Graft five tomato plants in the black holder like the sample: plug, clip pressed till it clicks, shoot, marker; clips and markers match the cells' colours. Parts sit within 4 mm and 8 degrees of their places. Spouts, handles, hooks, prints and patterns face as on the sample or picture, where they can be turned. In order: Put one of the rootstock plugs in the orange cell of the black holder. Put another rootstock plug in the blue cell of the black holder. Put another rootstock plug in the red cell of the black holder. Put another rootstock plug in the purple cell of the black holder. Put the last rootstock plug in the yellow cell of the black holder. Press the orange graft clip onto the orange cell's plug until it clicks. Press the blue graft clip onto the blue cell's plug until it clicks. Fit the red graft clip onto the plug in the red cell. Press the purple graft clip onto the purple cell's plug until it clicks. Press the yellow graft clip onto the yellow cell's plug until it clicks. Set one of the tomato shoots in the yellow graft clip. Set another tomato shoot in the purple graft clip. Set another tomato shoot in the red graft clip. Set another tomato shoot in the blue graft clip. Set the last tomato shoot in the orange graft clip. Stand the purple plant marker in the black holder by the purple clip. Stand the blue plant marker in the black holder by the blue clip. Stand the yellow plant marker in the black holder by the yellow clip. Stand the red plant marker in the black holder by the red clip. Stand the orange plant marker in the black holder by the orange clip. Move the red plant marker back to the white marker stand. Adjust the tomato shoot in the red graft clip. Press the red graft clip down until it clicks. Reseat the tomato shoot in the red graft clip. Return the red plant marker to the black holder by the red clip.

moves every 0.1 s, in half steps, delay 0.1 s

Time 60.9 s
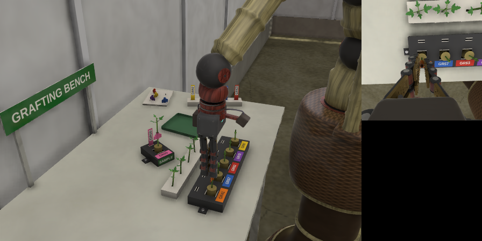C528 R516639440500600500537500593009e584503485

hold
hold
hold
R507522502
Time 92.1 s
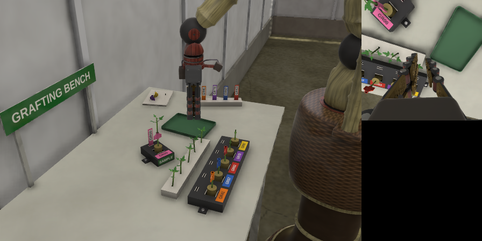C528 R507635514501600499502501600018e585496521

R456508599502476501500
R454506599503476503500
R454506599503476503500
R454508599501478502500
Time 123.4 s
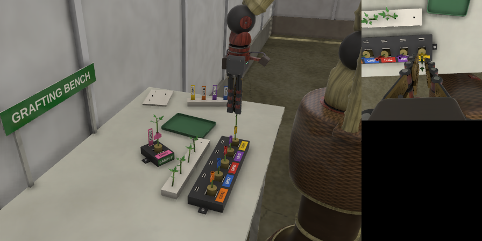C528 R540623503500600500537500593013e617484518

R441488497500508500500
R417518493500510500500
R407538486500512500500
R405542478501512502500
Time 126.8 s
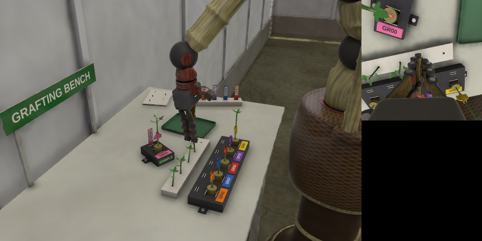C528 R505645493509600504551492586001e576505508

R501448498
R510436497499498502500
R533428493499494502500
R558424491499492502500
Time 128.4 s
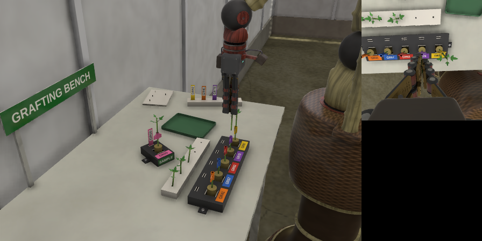C528 R534617487500600500536500593001e614484514

hold
hold
R500498500
hold
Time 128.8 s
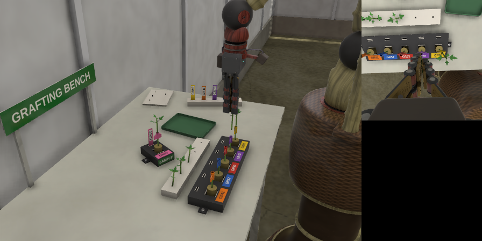C528 R535617487500600500536500593001e615484514

hold
R504496499
hold
hold
R502506501
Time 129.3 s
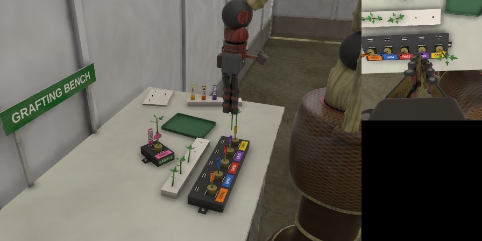C528 R535617487500600500536500593001e615484514

R502516501
R502522501
R502522499
R504522499
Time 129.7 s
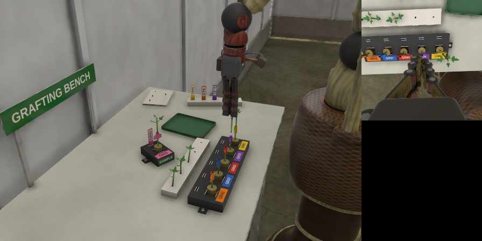C528 R534620487500600500536500593001e613485513

R504520499
R502516501
R502512501500500500510
R502506501500500500507
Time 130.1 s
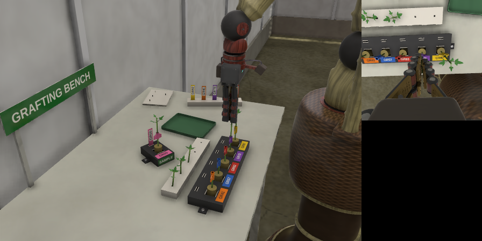C528 R534625487500600500536500593001e610486512

hold
hold
hold
R504498499
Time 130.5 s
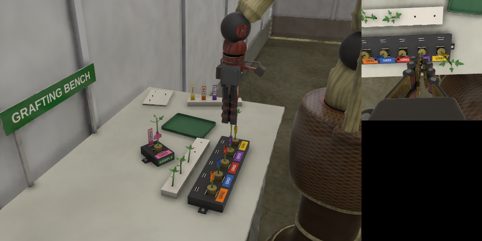C528 R534626487500600500536500593007e609486512

hold
hold
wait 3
R504498501
hold
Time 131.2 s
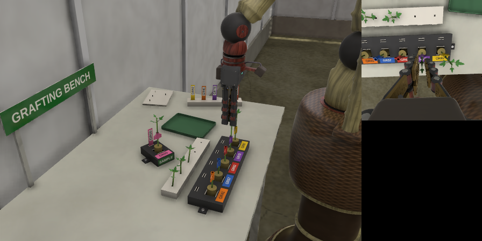C528 R534626487500600500536500593013e609486512

hold
hold
R504484501
R500470500
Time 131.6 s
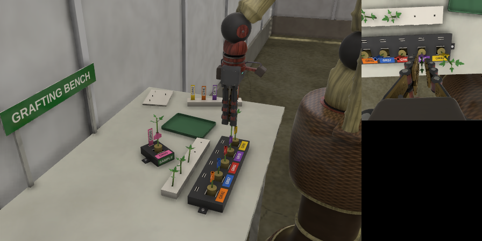C528 R535626487500600500536500593013e609486512

R486456493500496500500
R469458484500492500500
R438482471500486500500
R416512465500480500500
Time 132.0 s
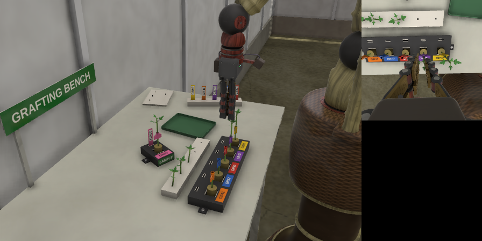C528 R531619486500600500534500594013e610485512

R399528471500478500500
R400532482501478502500
R417540493501480502500
R442546499499486502500
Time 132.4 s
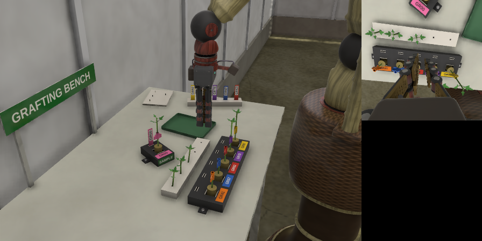C528 R512624480501600500520499598013e593493507

R463556502499492502500
R480560501499494504500
R494554500
R500538500
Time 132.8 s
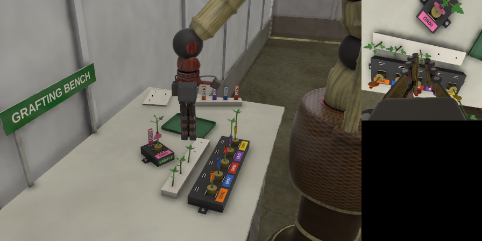C528 R502636479501600500512500599013e581501504

R504518501
hold
hold
hold
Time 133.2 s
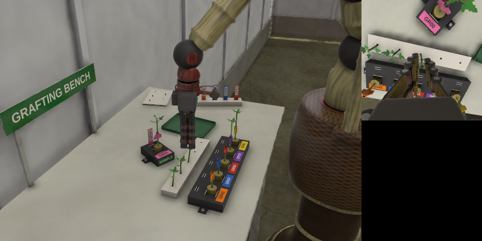C528 R502642479500600500511500599013e579503503

hold
R502504501495500512500
R505512503491500521500
R507516504494500516500
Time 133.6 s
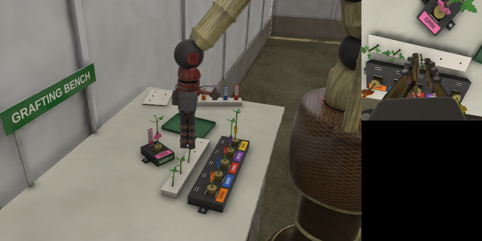C528 R501642479497600499511502599013e580503504

R504514501498500507500
hold
hold
hold
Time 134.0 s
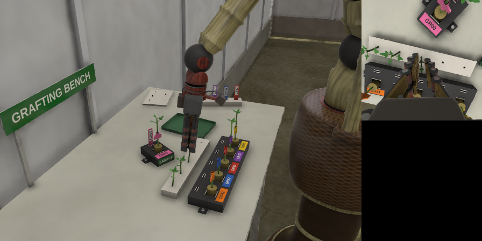C528 R502646480490599496511505599013e581503504

R504496501500500500487
R504496501
hold
hold
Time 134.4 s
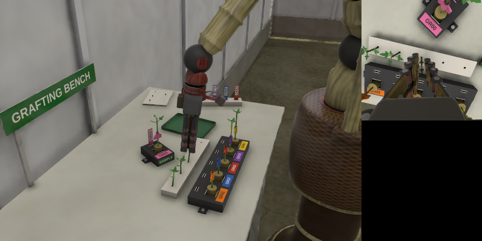C528 R502646480490599496511505599013e581503504

hold
hold
hold
hold
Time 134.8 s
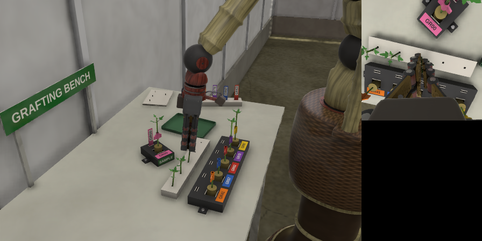C528 R502646480490599496511505599002e581503504

hold
hold
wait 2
R504484501
R506470500
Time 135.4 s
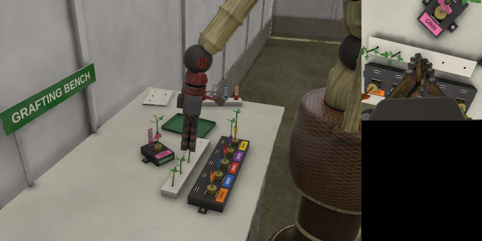C528 R502645480490599496511505599001e581503504

R511452501
R516440500500502500500
R529430494501508498500
R546424487503514495500
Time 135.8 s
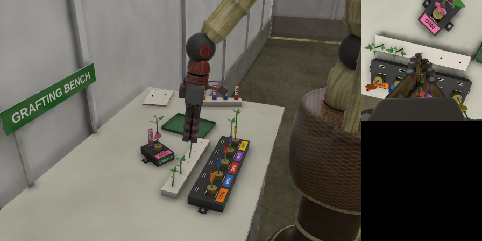C528 R504636479490599496512505599001e587498506

R561422479502518491500
R574424474501520489500
R578426475503522489500
R575434478501520489500
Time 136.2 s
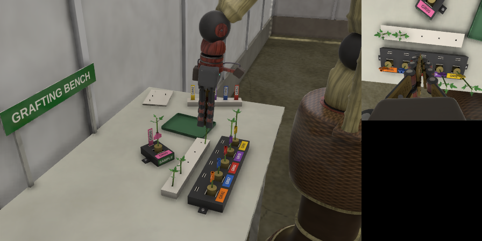C528 R517621475494600499525503597001e599490507

R562458483502516491500
R546488487500512492500
R527512491500508494500
R511522495
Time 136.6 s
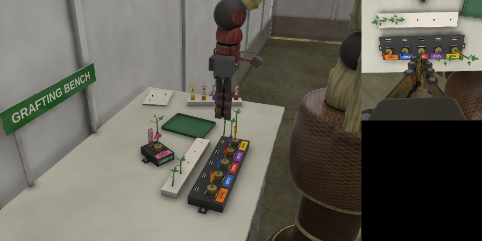C528 R528614472500600500536500593001e608486508

R504514499
hold
R504496501
hold
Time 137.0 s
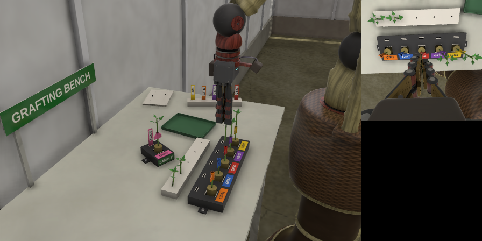C528 R528617472500600500536500593001e607487507

hold
R502506499500494500500
R504514499502490499500
R504522499501486498500
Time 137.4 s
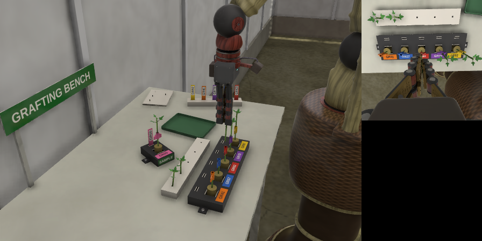C528 R528618472501600500534500594001e606487507

R503522497501486498500
R504522499
R504518499500496500500
R504516501
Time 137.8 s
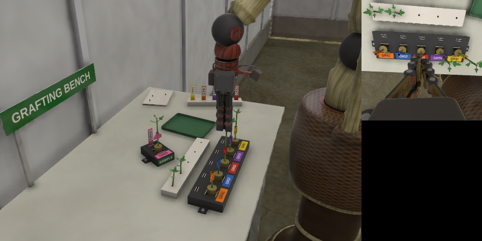C528 R528624471502600501527498596001e603489505

R502514501
R502508501
hold
R504498501501502502500
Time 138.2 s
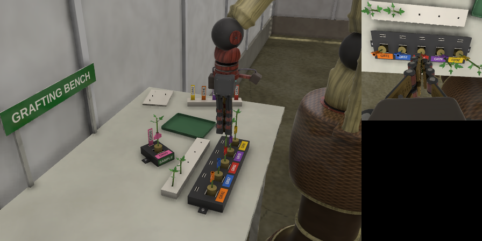C528 R528626471502600501526499597001e602490504

R502496501501506502500
R502496501500512500500
R502496501500516500500
R502498501500512500500
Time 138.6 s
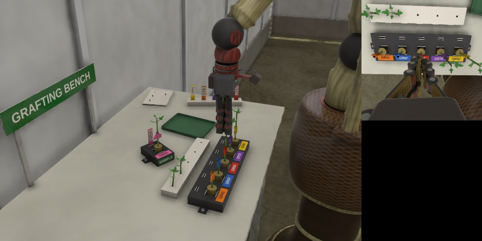C528 R528626471502600501532498595001e602490504

R504502501500506500510
R504502501500504500507
R502502501
hold
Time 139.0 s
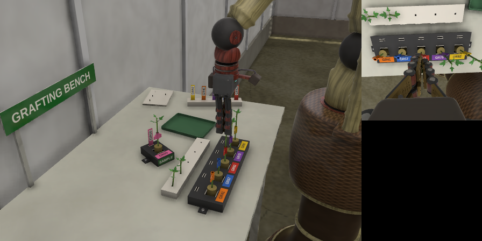C528 R528626471502600501537499593003e602490504

hold
hold
hold
hold
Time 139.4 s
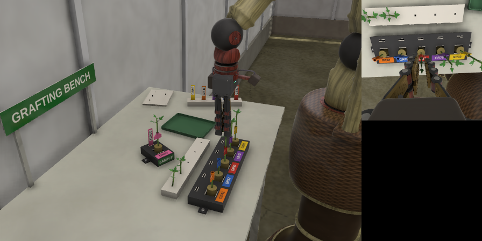C528 R528626472502600501537498593013e601490504

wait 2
R504484501
R500468500
R484456496
R464458491501500502500
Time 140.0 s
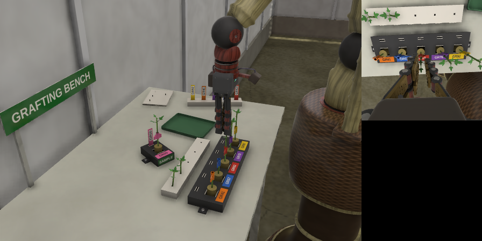C528 R528624472502600501537498593013e603489505

R436482484
R411510478499500502500
R398528476
R398532476
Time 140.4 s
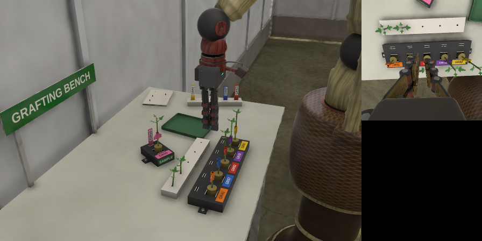C528 R518619469501600501537499593013e595492502

R418540481499502502500
R441548487
R465556493
R482560496
